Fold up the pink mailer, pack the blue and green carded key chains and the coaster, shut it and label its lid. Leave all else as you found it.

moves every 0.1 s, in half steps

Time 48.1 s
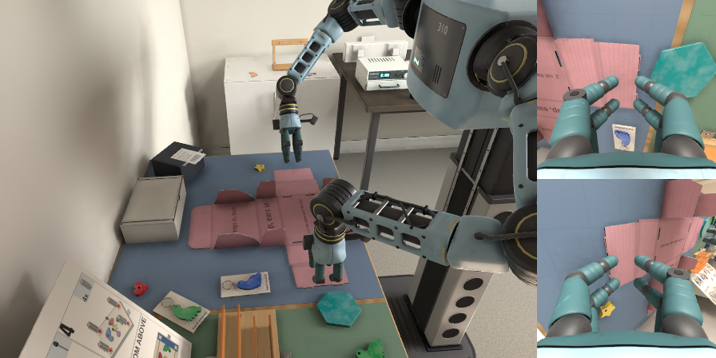C536 R512666497506577437507436423020t518482631i519518631m481518631r481482631e558574565 L523667385499599516509516402020t518518632i519482631m481482631r481518631e582593330

hold
R502506503
hold
hold
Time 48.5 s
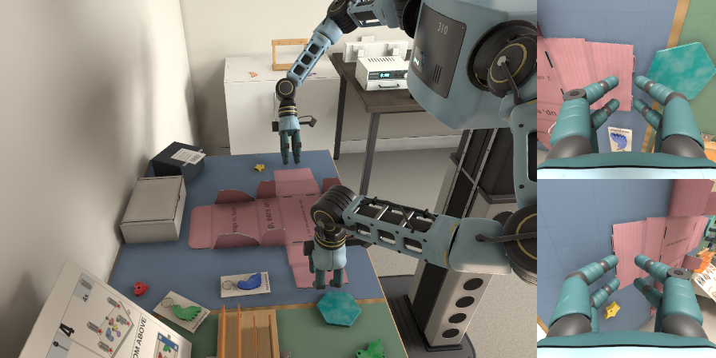C536 R512667498506578437507437423020t518482631i519518631m481518631r481482631e558575564 L523668384499599516509516402020t518518632i519482631m481482631r481518631e582593330

R502460499e505476509 L500456504
R507424496 L502418511
R524408485 L503404536
R546424472 L506422567503500501500
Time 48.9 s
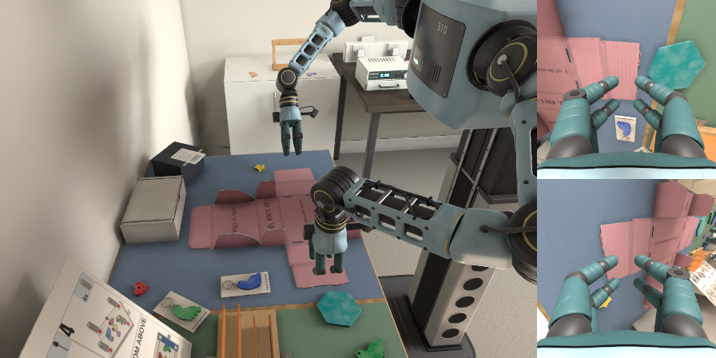C536 R514657497505578437507437422020t518482631i519518631m481518631r481482631e561570567 L523657386498599516509516402020t518518632i519482631m481482631r481518631e582590329

R568450458 L506452602
R581470448 L504474626504500500500
R591482442 L504490641504500500500
R595488440 L504496645504500500500
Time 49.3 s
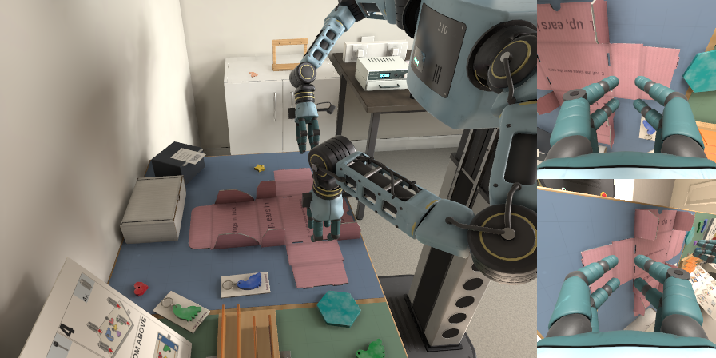C536 R526652489505578438507437422020t518482631i519518631m481518631r481482631e567567570 L523653406499598518509518402020t518518632i519482631m481482631r481518631e574598336

R591492442 L503502639505500501500
R585500448497498499500 L505512628505500501500
R567514459495498499500 L505534600
R549530473493498500500 L504556572
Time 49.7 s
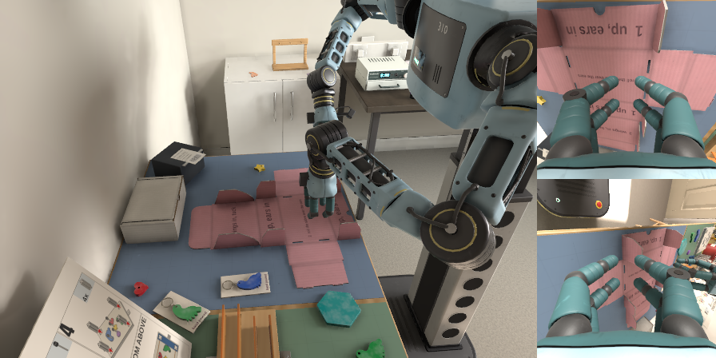C536 R539653481506577437507436423020t518482631i519518631m481518631r481482631e569568571 L523656426498598520509520402020t518518632i519482631m481482631r481518631e566607350

R529548487492500498500 L503580540503500501500
R515558498492500498500 L503594517
R507558500e473522486 L502584503
R503550498496500500500e473520486 L503564498
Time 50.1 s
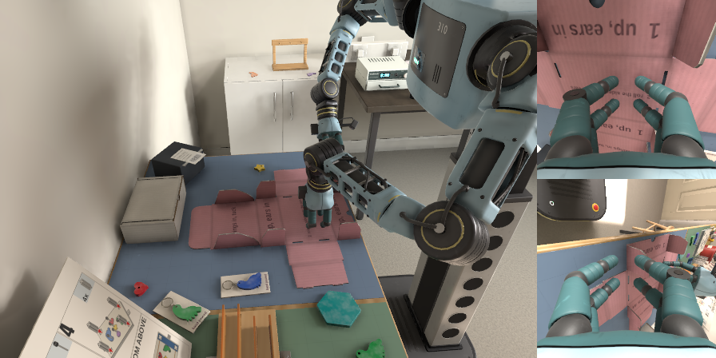C536 R541662480507574433507433426020t518482631i519518631m481518631r481482631e566571569 L523670430499598520509520403020t518518632i519482631m481482631r481518631e567611355

R502536485 L503538498
R505522469498500501500 L502522496
R505498462485500498500
R504476460470500497500
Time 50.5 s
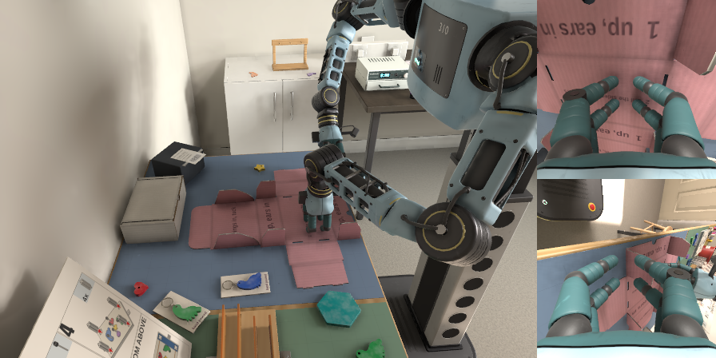C536 R542664476507571430507430429020t518482631i519518631m481518631r481482631e562574566 L523672429498598520509520402017t518516630i519482631m481482631r481516630e567612355

R502462457466500497500 Lr500502501
R503462451471500499500 Lt500503501
R506474438486500499500 Lt500504502r500503502
R507488430500500500500 Lr500504502
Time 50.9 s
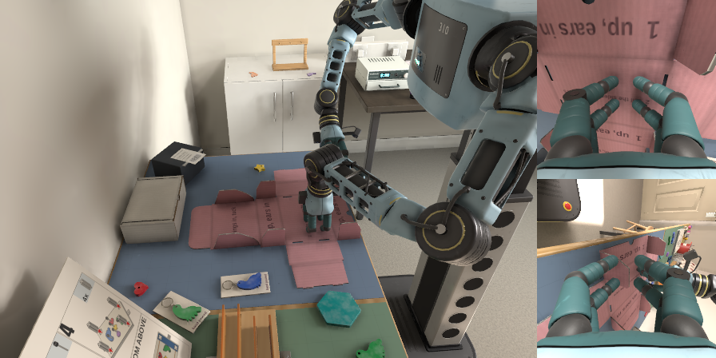C536 R543659468508561421506420440020t518482631i519518631m481518631r481482631e563578566 L523672429498598520509520402018t519516630i519482631m481482631r481516630e567612355

R506502433513500502500 Lt500504502
R504510441520500502500e396472441 Lt500504502r500504502
R505516450523500503500e403474437 Lt500505502
R505528455525500503500e440512448 L503514501r500505502
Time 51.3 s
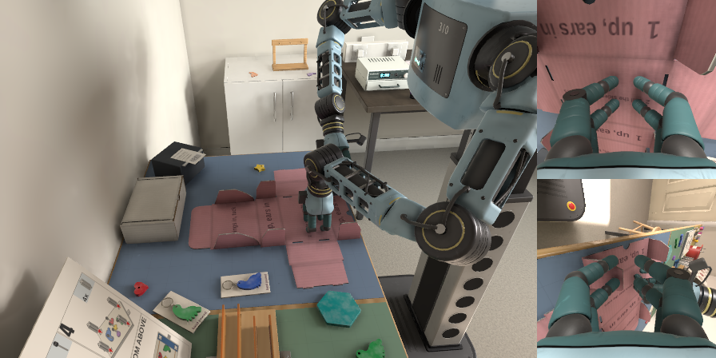C536 R544661458508569428507427432020t518482631i519518631m481518631r481482631e549576558 L523672429498598520509520402018t519516630i519482631m481482631r481516630e567612356

R505540455530500503500 Lt500505502
R501546464525502503500
R497542476r500499500 Lt500506502r500506502
R497528488508504502500
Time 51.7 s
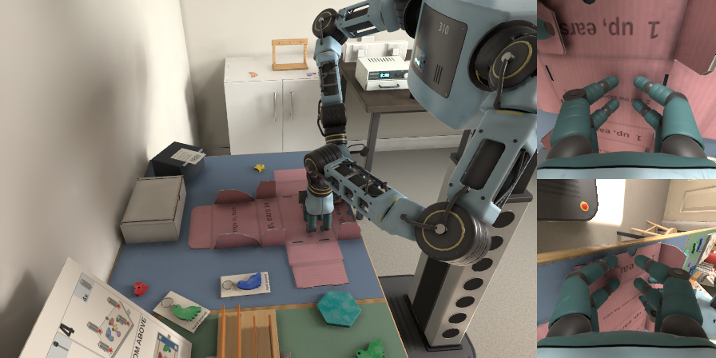C536 R544668453507577437508436423020t518482631i519518631m481518631r481483631e545583551 L523672429498598520509520402018t519517630i519482631m481482631r481517630e567612356

Lr500506503
Lt500506503
Lt500506503
Rr500496501
Rr500495502 Lt500506502r500506502
hold
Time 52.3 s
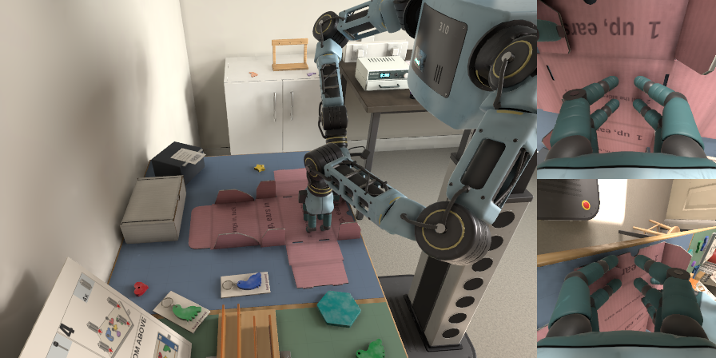C536 R544669453505578438507437422020t518482631i519518631m481518631r481485630e545585551 L523672430498598520509520402019t519517631i519482631m481482631r481517631e567612356

Rr500494502 Lt500507502
R500486504 L502502499
R498444520r500493503 L502466499
R493412542 L501426495r500506502
R488404566 L503390486t500502500r500502500
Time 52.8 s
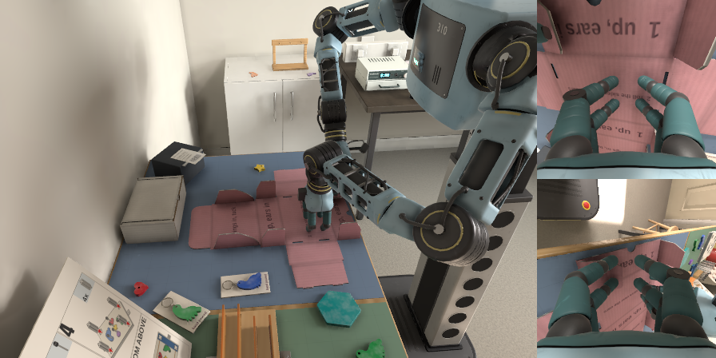C536 R543663455506578438507437422020t518482631i519518631m481518631r481479632e547580554 L523668430498598520509520402025t518523633i519482631m481482631r481522633e567611355

R477426582r500501500e557426566 L504388465t500496499r500497499
R452460597r500503499e562446556 L504426425497500499500t500495498r500496498
R425488607 L500468385
R401506614r500503499 L498504354495500499500t500498499r500498499
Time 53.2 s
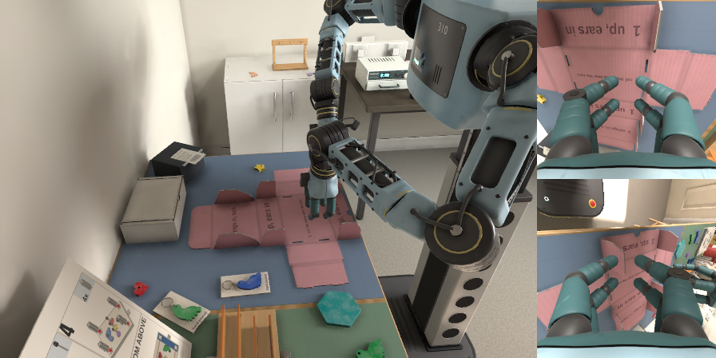C536 R536654470506578438507437422020t518482631i519518631m481518631r481480632e556570564 L523654420498598520509520402021t518519631i519482631m481482631r481519631e568605346

R391514618 L497520341495500499500
R390516619 L498526335493500500500
R398530614 L500538346493500500500
R421560597 L502566377
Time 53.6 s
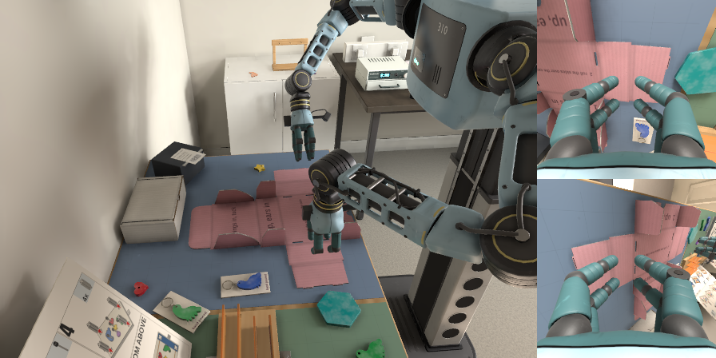C536 R519657489506578437507437423020t518482631i519518631m481518631r481482632e560570567 L523658395498599517510517402020t518518631i519482631m481482631r481519631e578595332

R446576573 L502578415
R472564543 L501562452
hold
L503512493498500501500
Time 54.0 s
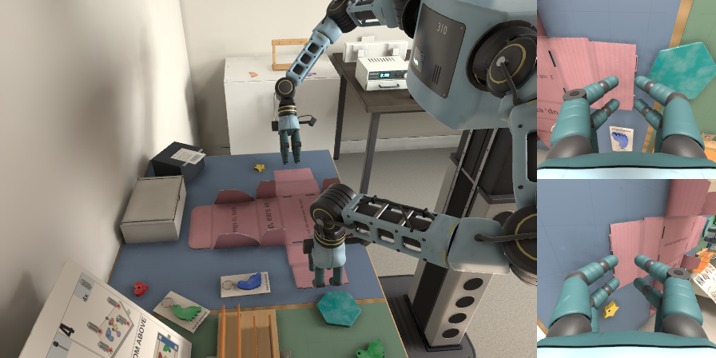C536 R512667498506577437507437423020t518482631i519518631m481518631r481482631e557574564 L523668384499599516509516402020t518518631i519482631m481482631r481519631e582593330

L503502498
hold
hold
R489500497 L491498496514500501500
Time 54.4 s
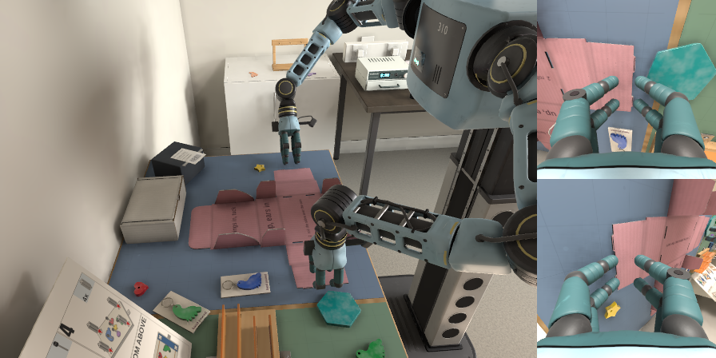C536 R512667498506578437507437423020t518482631i519518631m481518631r481482631e557575564 L523668384498599516509516402020t518518631i519482631m481482631r481519631e582593330

R475500497e477502486 L476498491534500503500
R462498495 L465496484551500504500
R456500494 L455496480558500507500
R466510495 L465506484546500507500
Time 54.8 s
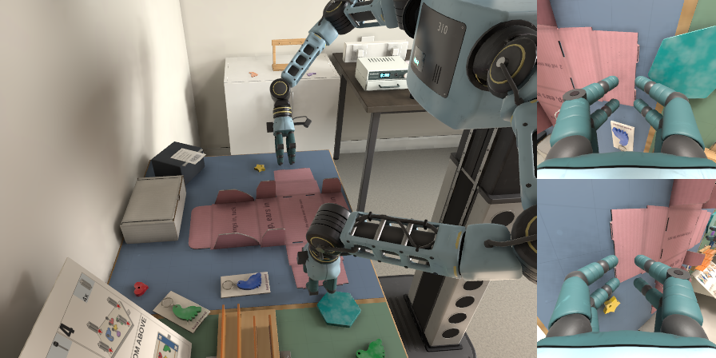C536 R507668498506578437507437423020t518482631i519518631m481518631r481482631e554575562 L518668383498593537509537408020t518518631i519482631m481482631r481518631e584592329

R482524497 L479520489
R493524497 L492522498
R501516495 L499516505
R502506487 L500506516
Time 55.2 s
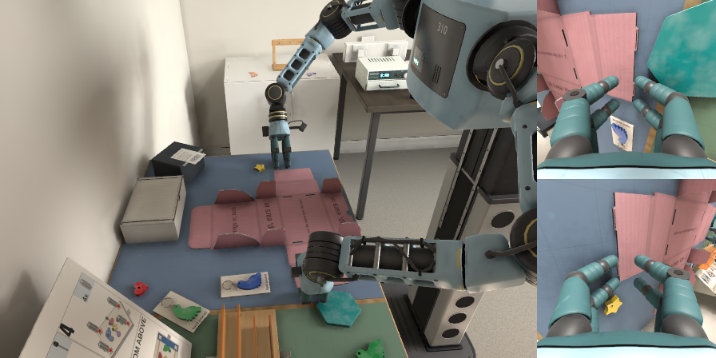C536 R504671497506578437507437423020t518482631i519518631m481518631r481482631e552578559 L515671382496588548508548413020t518518631i519482631m481482631r481518631e584594330

R504500479 L502500522
R504498476 L501496521503500501500
R503494482 L499492514508500502500
R503488489 L501488506520500502500
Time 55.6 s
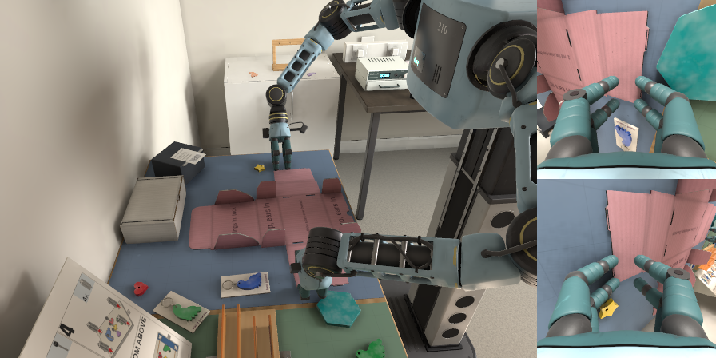C536 R504671494506578438507437422020t518481631i519518631m481518631r481481631e551578559 L515671384495587549508549413021t519520631i519482631m481482631r481520631e584594331

R504484491t500501500 L503484501530500503500
R505478492495500499500r500502499 L503476501534500503500t500498499i500501500m500501500
R504472491487500498500 L501472502533500504500t500494498i500506498m500506498r500492497
R503466489480500498500t500505499r500504498 L501466509533500504500t500492497i500509497m500509497r500488496
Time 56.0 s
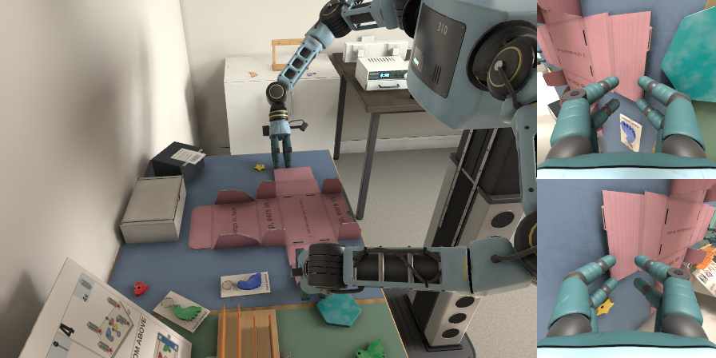C536 R504668493506577436507436423023t518478632i519518631m481518631r481478632e552577560 L515667384494579562507562422022t518522631i519483631m481483631r481522632e586594330

R503464486473500498500t500504499i500499500m500499500 L499464514533500504500t500492498
R503464477468500498500t500507498i500494499m500494499r500508498 L500464523533500504500
R505466469466500497500t500509497i500491497m500491497r500511497 L499468533534500503500t500495499e501510506
R505472455470500497500i500491497m500491497r500512497 L498474546530500503500t500496499i500502499m500503499r500492498
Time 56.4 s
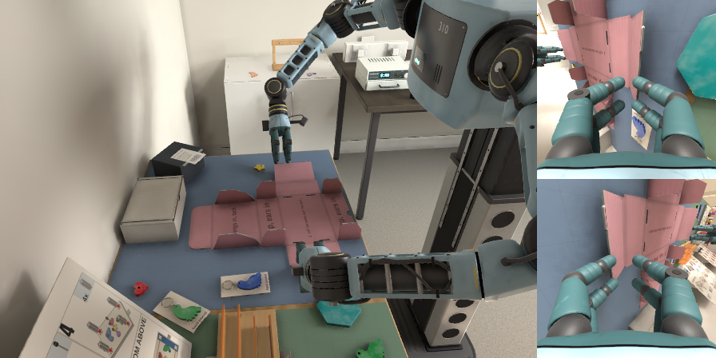C536 R505661492507567427506426433016t519481630i519514630m481514630r481482630e554577561 L515661386493568573506574433007t519514629i519491628m481491628r481514629e587594330

R508480444476500498500t500507498i500493497m500493497r500510497 L497482553524500502500t500497500i500503499r500493499
R508488436t500503500r500506499 L496488559t500502502i500499501m500499501r500499501
R509496434496500500500t500498502i500501500m500501500r500500501 L496496563504500500500t500505503i500497501m500496501r500503502
R508506429507500500500t500494503i500504501m500504501r500495502 L497506568493500500500t500507504i500495502m500495502r500506503
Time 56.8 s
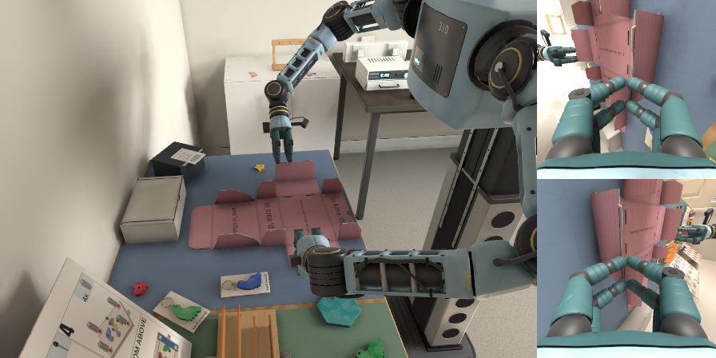C536 R505658483508560420505420440000t519493626i519508628m481508628r481494627e553580560 L514658395493560580506580440001t519508627i519491628m481491629r481507627e586596331

R508516429517500501500t500492504i500505502m500505502r500493503 L496516570480500498500i500495502m500495502r500507503
R508528432530500503500t500491504i500505502m500505502r500492503 L496530570470500497500t500509503i500495501m500496501r500508503
R507540439540500504500i500504502r500491504 L496538563460500496500i500496501m500497501
R505536450535500504500t500495502i500503501m500503501 L497538549466500497500m500497501r500508503
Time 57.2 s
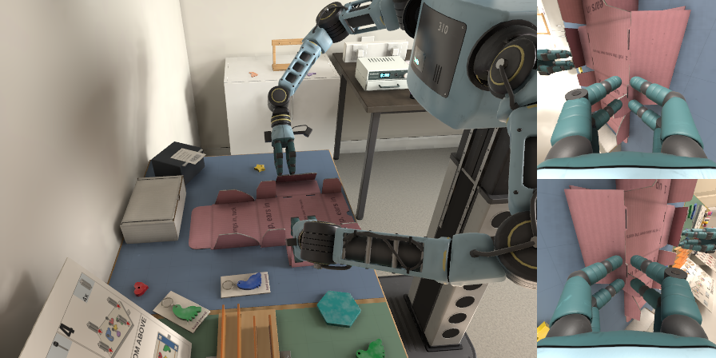C536 R506662472507570429506429430010t519487630i519513630m481514630r481488629e547579555 L513662405494570571507571430012t519514630i519485630m481486630r481512629e582599334

R505530466t500495502i500505501m500504501r500494502 L499530533477498500500t500503501
R504520484511500503500t500495501i500504501m500504501r500494501 L501520518
R505508492t500495501r500496501 L502508511
R502474499508500502500 L501474502493500500500i500499500m500499500
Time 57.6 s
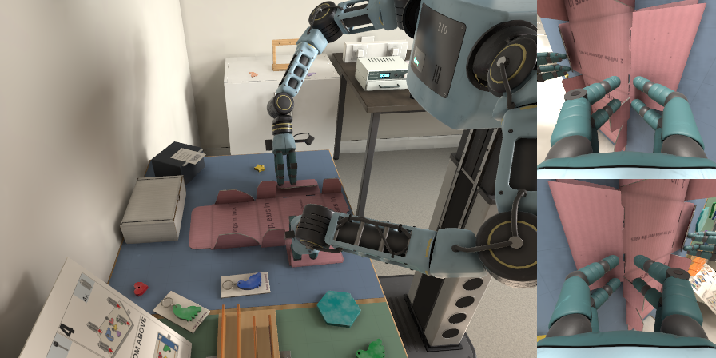C536 R507666468506577437507436423019t519482631i519517631m481517631r481483631e542578551 L513666409494577563507564423016t518516630i519484630m481484631r481515631e579601337

R501434502515500502500e483436503 L502434499483500499500
R508418486534500503500e462404483 L496416509465502496500r500501500
R519424465553500503500e441400449 L488420523446500496500t500501500i500498500m500498500r500502500
R537466442569500505500t500501500e424434406 L470450528433500494500
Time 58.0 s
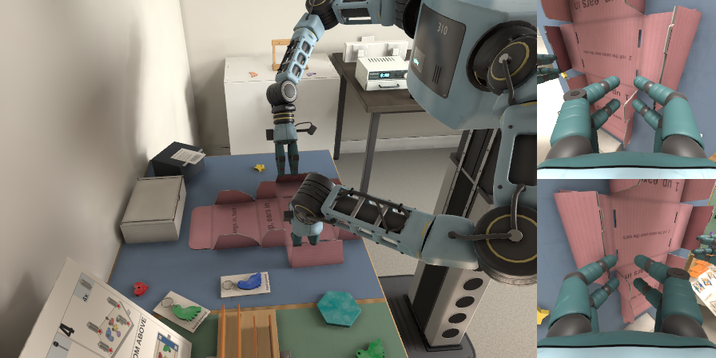C536 R508656467506586449508448415022t519480632i519518631m481518631r481482631e537566549 L512656410496586551508551414017t518517631i519483630m481483631r481517631e574598336

R552508428572500507500t500502500e418470370 L448482522429498494500m500499500
R566544420573500509500 L433508517429498494500
R571558417569502509500 L429520515429500494500
R559548436552502508500 L446516512446500496500
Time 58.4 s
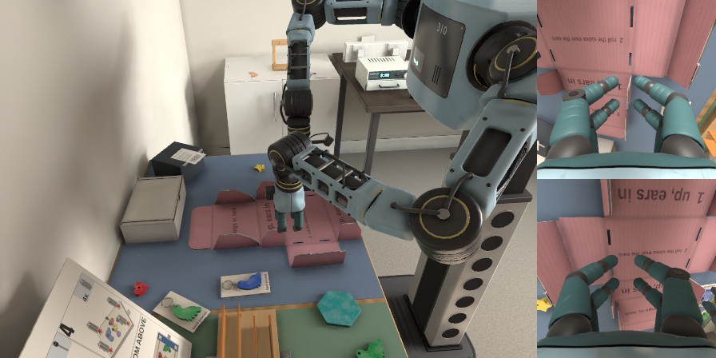C536 R517661456503599487510486401020t519482631i519518631m481518631r481482631e525563526 L503656413499599514510514402019t518518631i519482630m481482631r481518631e557599349

R537526461 L469508507467500499500
R518508484
R508502498503500501500
hold
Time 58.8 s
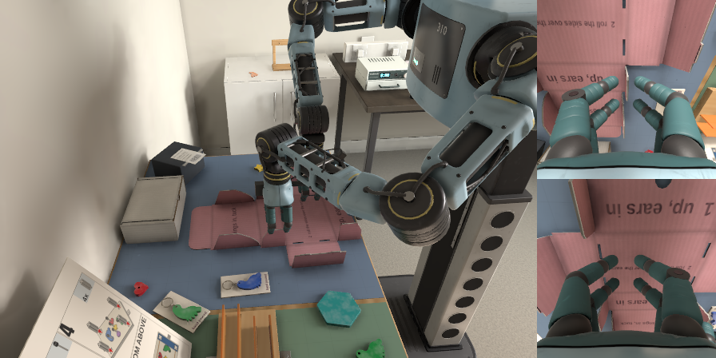C536 R521664451500600500509500400020t519482631i519518631m481518631r481482631e522565514 L499657413500600500510500400019t518518631i519482630m481482631r481518631e551599356

hold
R502542496 L502512499t500508500i500493500m500493500r500507500
R504576495 L502526496500502500500
R505576497 L502536496r500506500
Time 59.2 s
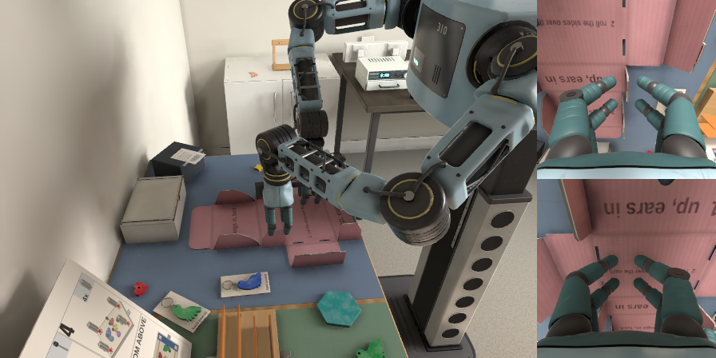C536 R521669451500600500509500400020t519482631i519518631m481518631r481482631e523569512 L499658413500600500509500400029t518523631i519478631m481478631r481522631e551599357

R504546500 L503536498
R503520501 L503526501
R503520501500500500500r500501500
Rt500501500 L497506499
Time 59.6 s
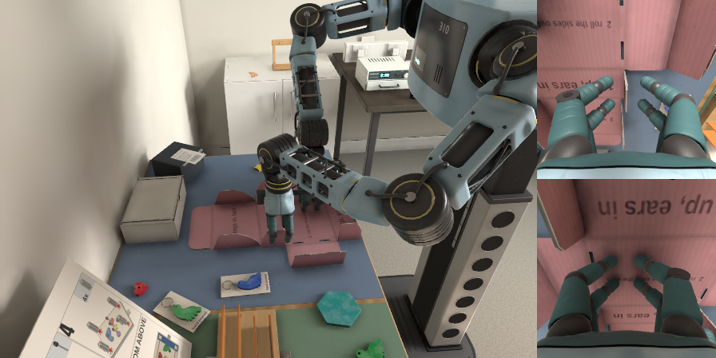C536 R521673450500600500509500400020t519482631i519518631m481518631r481482631e523571511 L499663413500600500509500400034t518525631i519475631m481475631r481525631e551600357

hold
hold
hold
Rm500501501 Li500500501m500506502r500494502
Lm500514496r500486496
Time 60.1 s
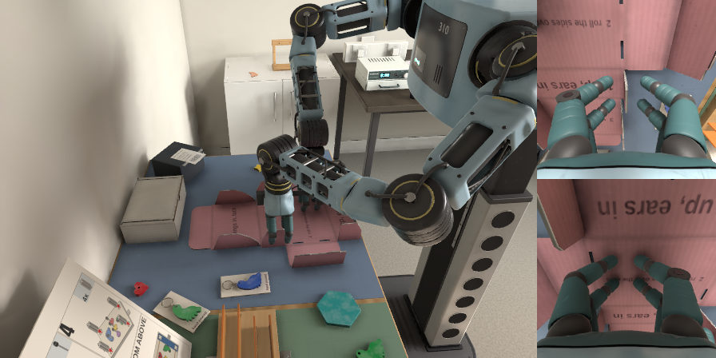C536 R522673450500600501509501400020t519481631i519517631m481517631r481481631e523571511 L499663413500600500509500400034t518525631i519475631m481478632r481522632e552600357

Ri500501501 Lm500514496r500486496
Lm500514495r500486495
Rt500502501r500502501 Lm500513494r500487494
Lm500513494r500487494
